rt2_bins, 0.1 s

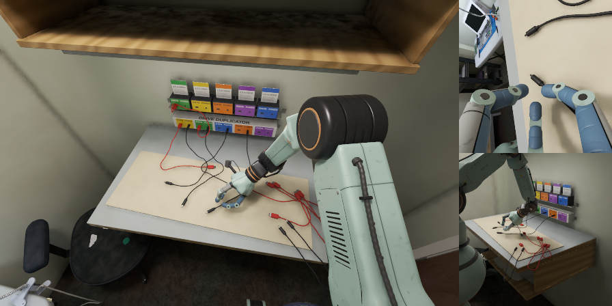R 370 297 880, -39 66 -65, 33 -56 -76, 21, tips 0 -19 145, 16 9 145, -15 9 145. Base. Head 8 50. Camera 46 220 1555, 64 9 -77, 14 -99 0

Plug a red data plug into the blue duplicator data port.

0 133 118 132 128 128 114 208 128 128 128 128 128 128 128 128 128 128 128 128 128 128
